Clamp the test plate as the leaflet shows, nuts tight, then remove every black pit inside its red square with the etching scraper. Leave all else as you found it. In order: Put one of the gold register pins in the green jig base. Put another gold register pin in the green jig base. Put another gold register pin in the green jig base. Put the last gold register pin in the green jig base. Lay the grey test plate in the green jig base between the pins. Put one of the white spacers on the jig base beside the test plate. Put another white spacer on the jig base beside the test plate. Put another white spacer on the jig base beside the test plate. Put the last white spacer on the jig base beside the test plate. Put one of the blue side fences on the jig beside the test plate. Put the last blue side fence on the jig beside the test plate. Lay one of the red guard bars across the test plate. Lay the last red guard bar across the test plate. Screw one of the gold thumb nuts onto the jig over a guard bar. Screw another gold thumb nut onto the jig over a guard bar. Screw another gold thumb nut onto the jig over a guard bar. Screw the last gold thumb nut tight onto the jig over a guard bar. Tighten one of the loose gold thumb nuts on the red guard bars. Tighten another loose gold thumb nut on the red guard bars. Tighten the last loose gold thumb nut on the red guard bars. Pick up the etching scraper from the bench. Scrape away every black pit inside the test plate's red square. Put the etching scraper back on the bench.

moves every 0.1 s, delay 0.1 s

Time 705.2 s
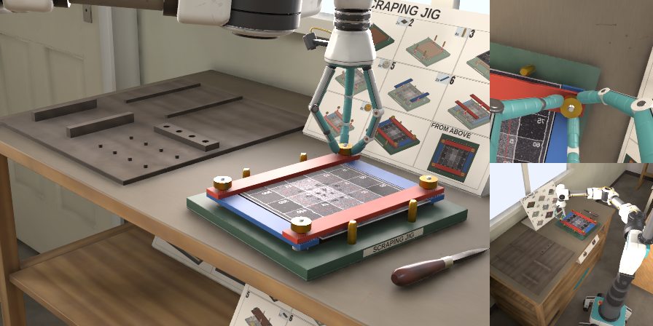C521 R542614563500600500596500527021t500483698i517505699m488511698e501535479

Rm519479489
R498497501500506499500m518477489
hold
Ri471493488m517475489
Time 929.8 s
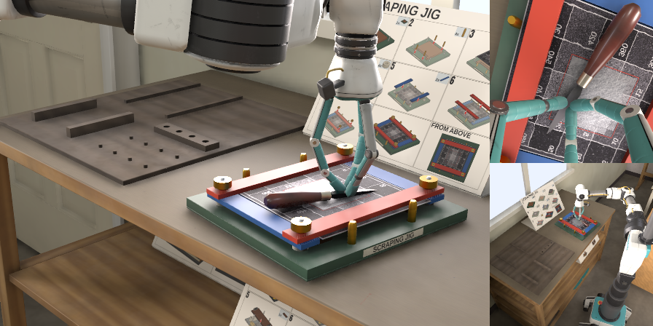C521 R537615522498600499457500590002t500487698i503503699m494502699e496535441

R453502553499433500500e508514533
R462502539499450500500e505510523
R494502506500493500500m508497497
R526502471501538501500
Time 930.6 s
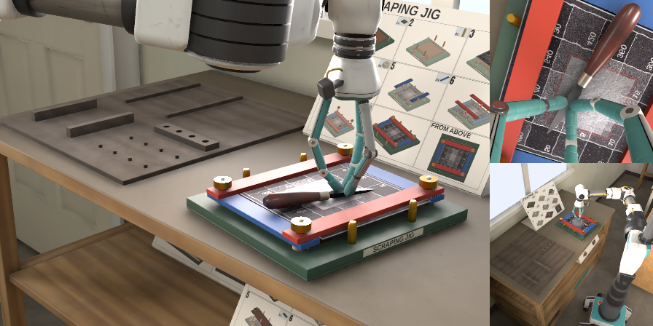C521 R537615522497600499456500590003t500487698i503503699m494503699e497535442

R454502552499434500500
R462502538499450500500
R494502506500494500500
R526502471500539500500
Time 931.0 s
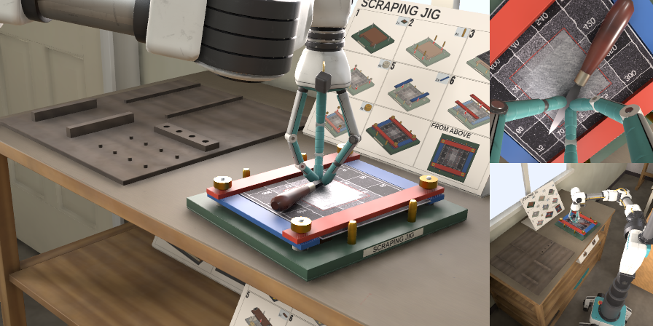C521 R527615534499600497418501557003t500486698i503502699m495502699e498539449

R541502445501566500500
R529502455501550500500
R504502493500506500500e500497498
R476502531499461500500e506509523
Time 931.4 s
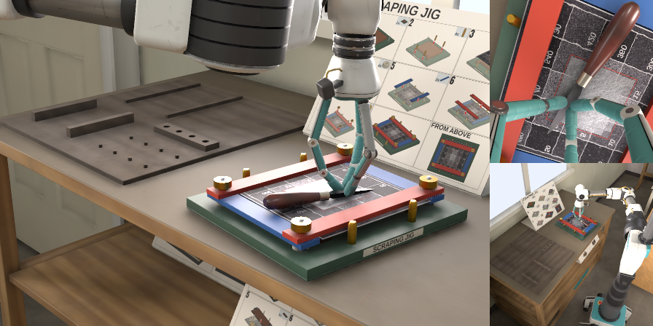C521 R537615522498600499456500590003t500487698i503503699m494503699e496535441

R454502553499434500500e508515533
R462502539499450500500
R494502506500494500500
R526502470501539500500
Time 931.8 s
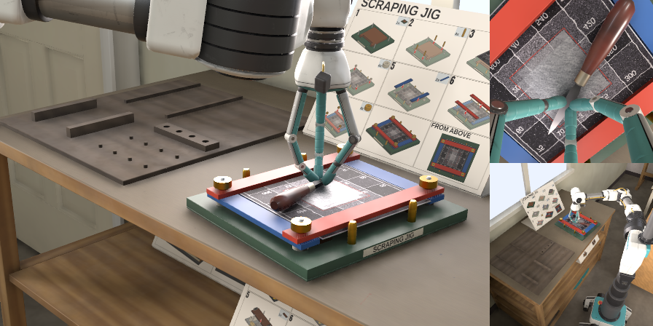C521 R527616534499600497418501557003t500486698i503502699m495502699e498539449

R540502445501566500500
R529502455501550500500
R504502493500506500500
R476502532500461500500
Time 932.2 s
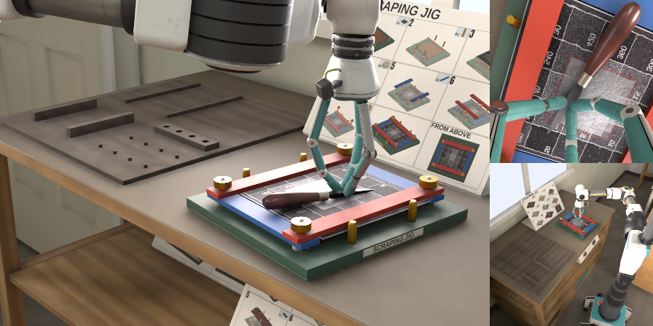C521 R537615522498600499456500590003t500487698i503503699m494503699e496535441

R454502553499434500500
R462502539499450500500
R494502506500494500500e501500504
R526502470500539500500
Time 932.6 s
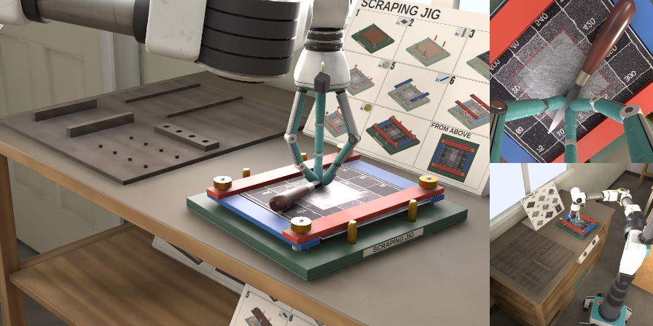C521 R527616534499600497417501557003t500486698i503502699m495502699e498539449

R540502445501566501500
R529502455501550501500
R504502493500506500500
R476502532500462500500
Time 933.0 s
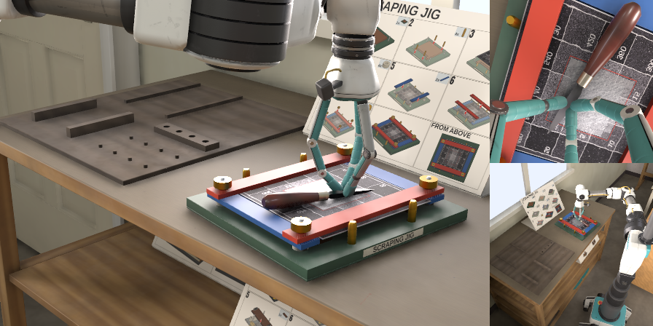C521 R537616522497600499456500590003t500487698i503503699m494503699e496535441

R454502553499434500500
R461502540499448500500
R490501510500488500500
R521501478500529500500
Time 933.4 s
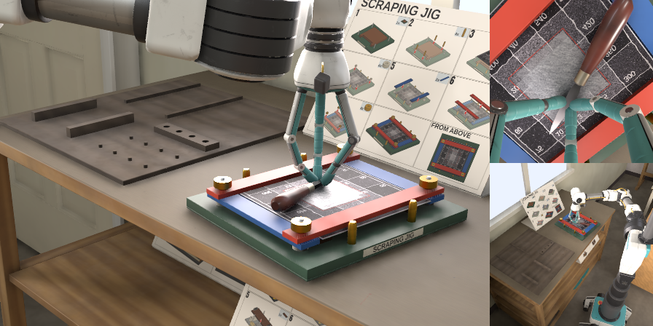C521 R526616534499600497417501555003t500486698i504502699m495502699e498539449

R537501456501554500500
R534502454500553500500
R521502466500536500500
R509502483500518500500
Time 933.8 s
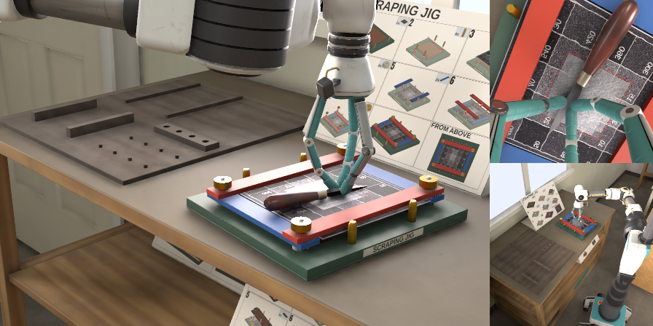C521 R537616522498600499455500589003t500487698i503503699m495503699e496535441

hold
hold
hold
R488502517500481500500
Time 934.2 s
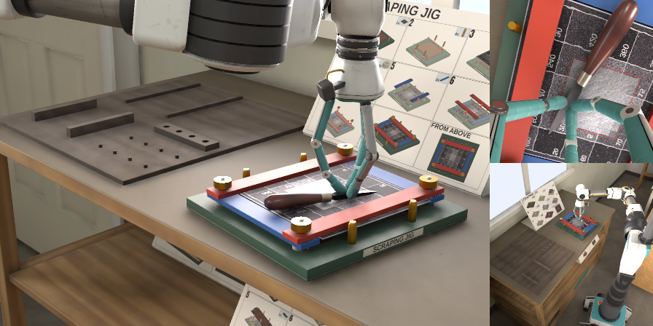C521 R537616521498600499460500592003t500487698i503503699m495503699e496535440

R475502536500461500500e507511526
R459502549500444500500e508514532
R455502545499444500500
R481502516499479500500
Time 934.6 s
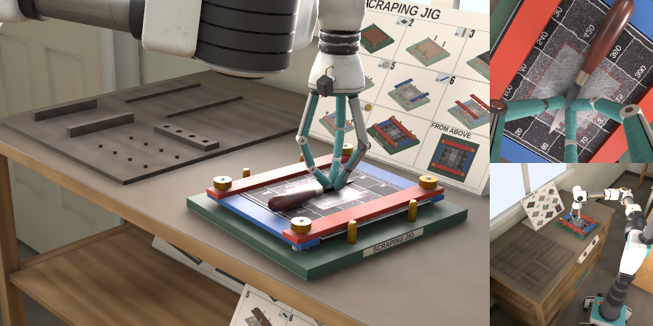C521 R529616533499600497423501563003t500486698i504502699m495502699e498538448

R514502484500521500500
R537502454501557500500
R540502442501565500500
R518502471500530501500
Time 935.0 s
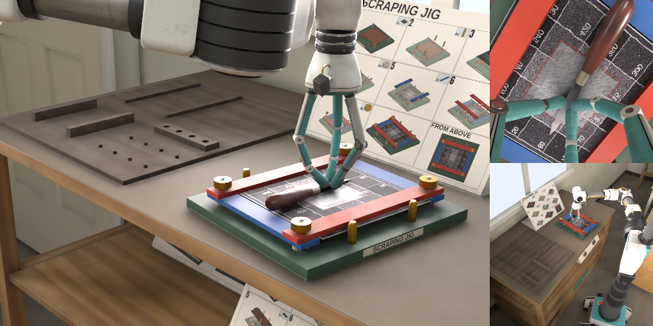C521 R535616525498600498450500586003t500487698i503503699m495503699e497536443

R491502513500483500500
R463502546500445500500
R452502553500435500500e507515531
R476501524500471500500e503505513
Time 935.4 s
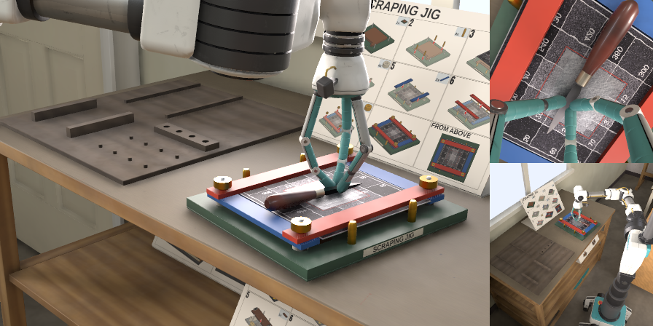C521 R529616532498600498425500566003t500485698i503502699m495502699e498538447

R511502488500517500500
R536502456500555500500
R539502443500564501500
R517502472500529501500
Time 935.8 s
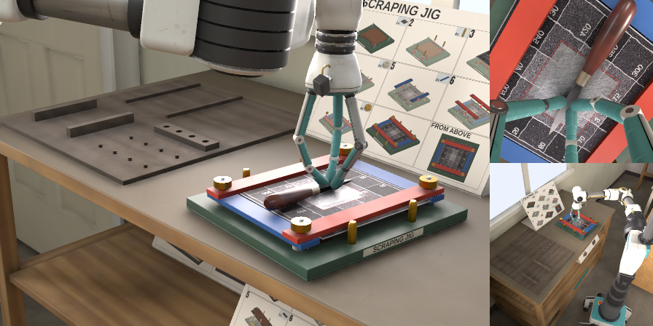C521 R535616525498600498450500586003t500487698i503503699m495503699e497536443

R490502513500483500500
R463502546500445500500
R452502552500436500500
R476501523500471500500
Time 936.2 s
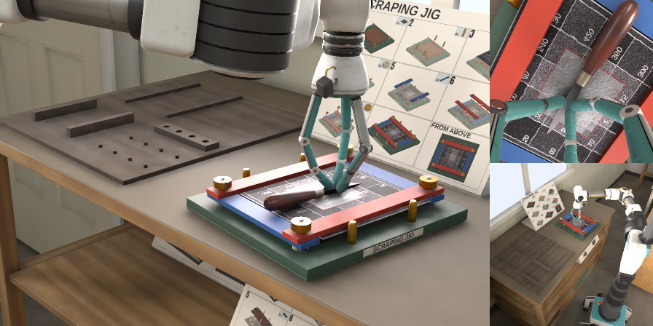C521 R529616531498600498425500566003t500485698i503502699m495502699e498539447

R510502488500517500500
R536502455500555500500
R539502443501564500500
R518502472500529500500e496488483
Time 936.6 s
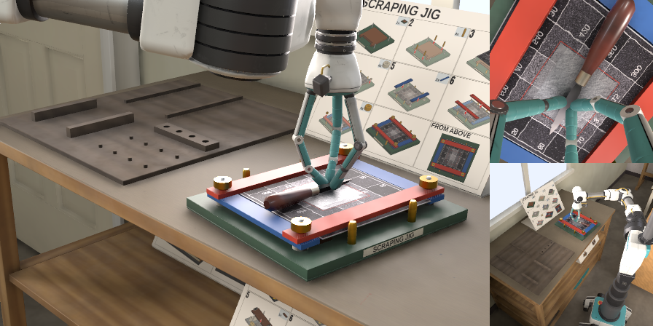C521 R534616525498600498450500586003t500487698i503503699m495503699e497536442

R491502514500483500500
R463502546499445500500
R452502553499436500500
R476501523500471500500
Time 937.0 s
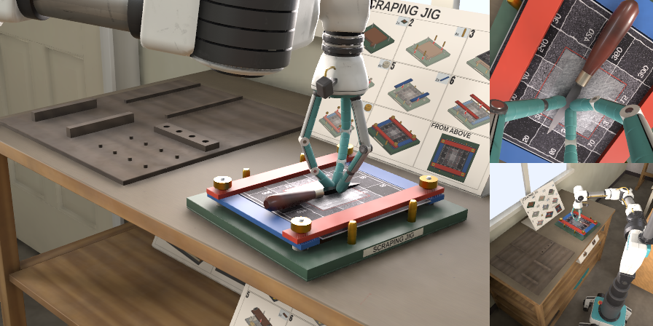C521 R529616531499600497425501566003t500485698i503502699m495502699e498538447

R510501488500517500500
R536502455501555500500
R539502443501564500500
R517502472501529500500
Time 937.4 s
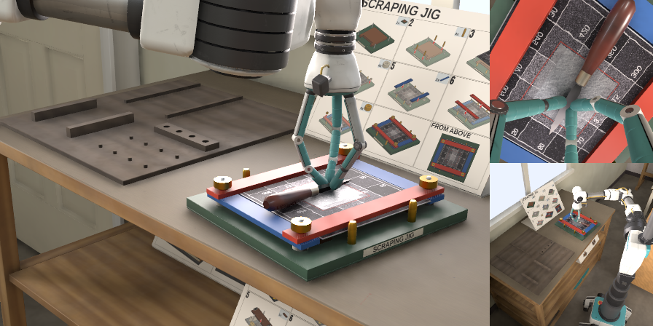C521 R534616524498600498450500586003t500487698i503503699m495503699e497536442

R490501514500483500500
R463502546499445500500e508514531
R452501553499436500500e508516534
R476501523500471500500
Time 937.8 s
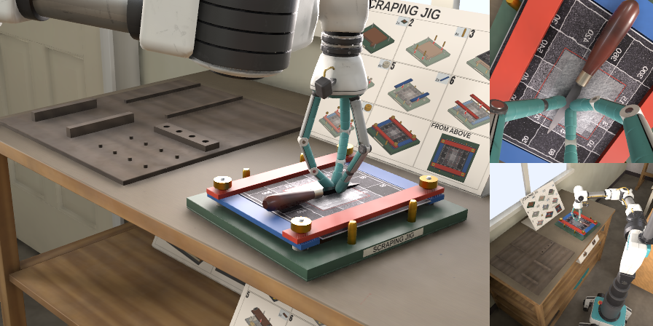C521 R529616531499600497425501566003t500486698i503502699m495502699e498538447

R511501488500517500500
R537502455501555501500
R540502442501565501500
R520502469500533500500
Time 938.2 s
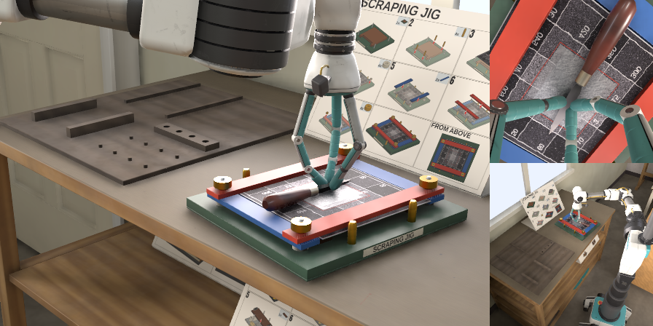C521 R534616524497600499450500586003t500487698i503503699m495503699e497536442

R495502507500491500500
R472502540499456500500
R460501551500443500500
R465501538500455500500
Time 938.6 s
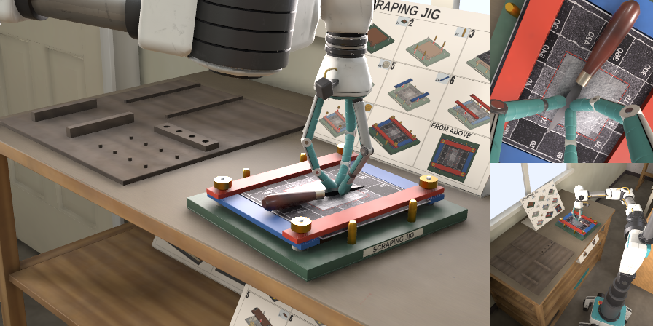C521 R531616529498600498432500573003t500485698i503502699m495502699e498538446

R477501521500473500500
hold
hold
hold
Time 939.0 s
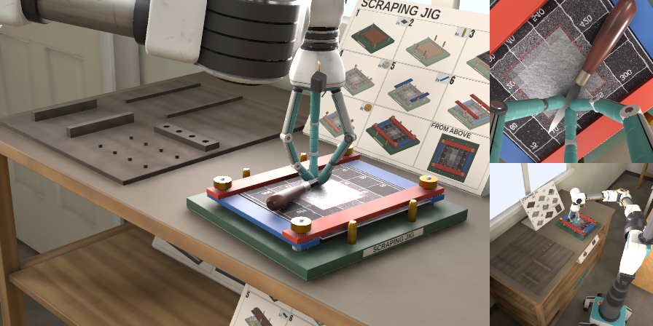C521 R526616535499600497417501555003t500485698i503502699m495502699e498540449

hold
R514502485500520500500e498493489
R529502468501541500500e496487479
R539502449501558500500
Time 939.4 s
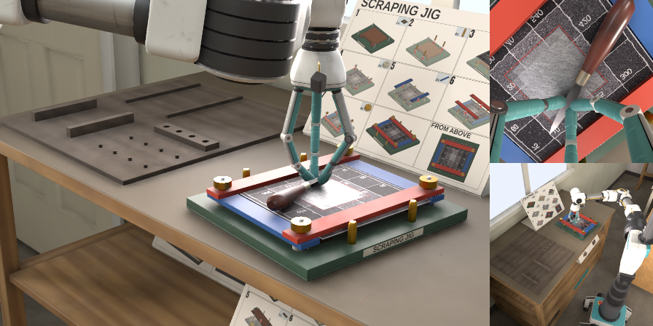C521 R529616532499600497426501567003t500486698i503503699m495503699e498538447

R534502446501557501500
R511502478500522501500
R487502518499479500500
R461502548499443500500
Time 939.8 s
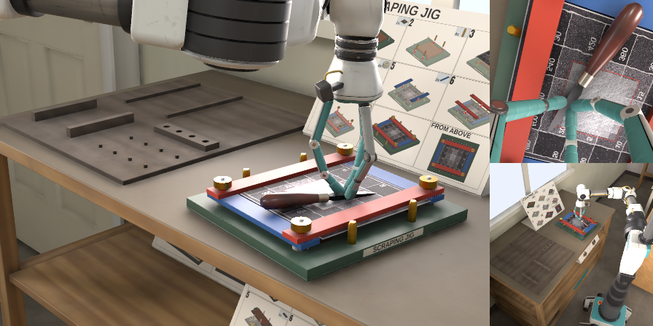C521 R536616522497600499454500589003t500486698i503503699m494502699e496535441

R451502553499435500500
R476501524500470500500
R511502488500517500500
R536502455501555500500
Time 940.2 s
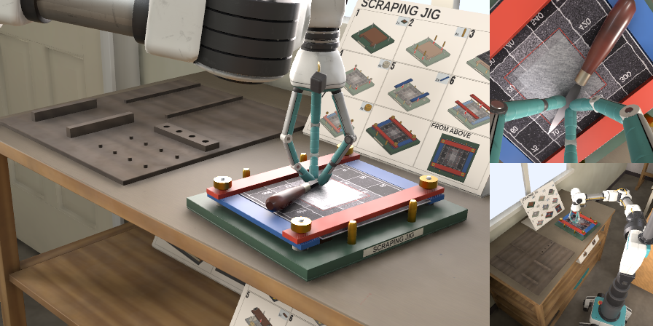C521 R527616533499600497422501562003t500486698i503503699m495503699e498539447

R540502443501564500500
R518502472501529500500
R491502514500483500500e503503511
R463502546499445500500
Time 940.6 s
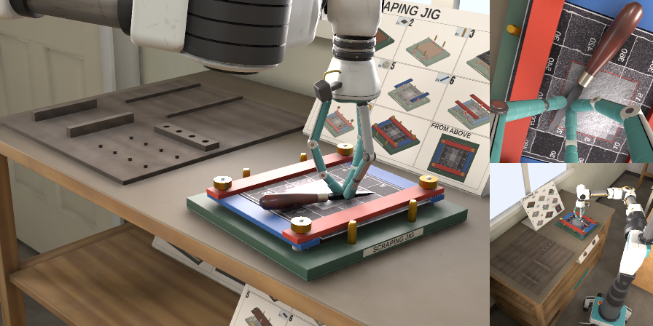C521 R536616522498600499453500588003t500486698i503503699m494502699e496535441

R451501553499436500500
R475501524499471500500
R510501488500517500500
R537502455501555500500
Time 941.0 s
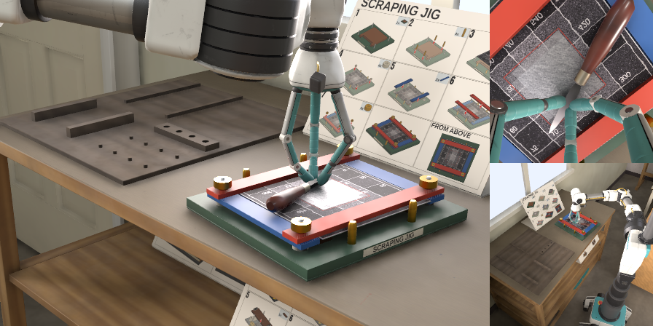C521 R527616533499600497422501562003t500486698i503503699m495503699e498538447

R540502443501564500500
R518502471501529500500
R490501514500483500500
R463502546500445500500
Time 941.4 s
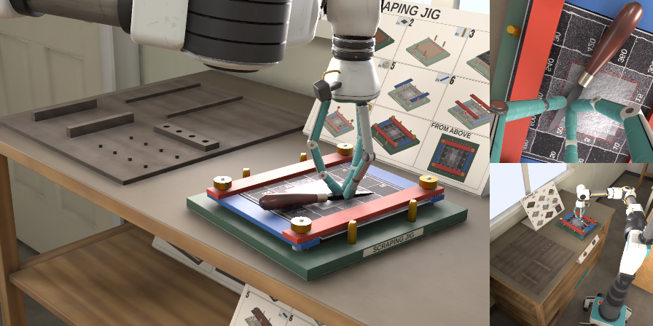C521 R535616522498600499453500588003t500486698i503503699m494502699e496535441

R452502553499436500500e508516533
R476501524499471500500
R511501488500517500500
R536502455501555501500
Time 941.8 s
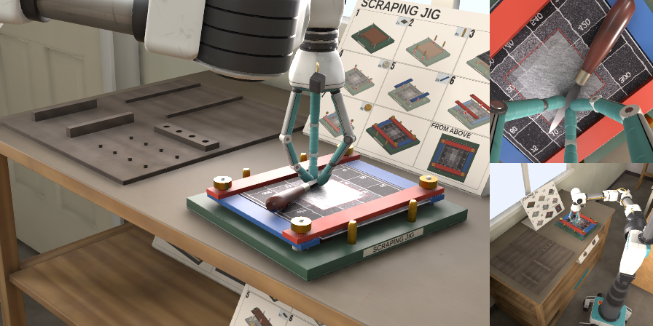C521 R527616533499600497422501562003t500486698i503503699m495503699e498538447

R540502442501564501500
R517501472500529501500
R490502514500483500500
R463502547499445499500
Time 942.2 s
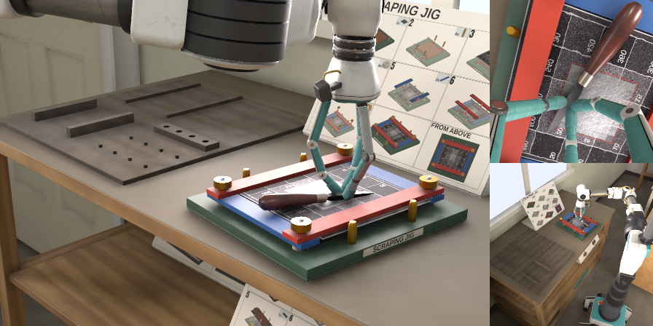C521 R535616522497600499453500588003t500486698i503503699m494502699e496535441

R452501552500436499500
R476501524500471500500
R511501488500517500500
R536502455501555501500
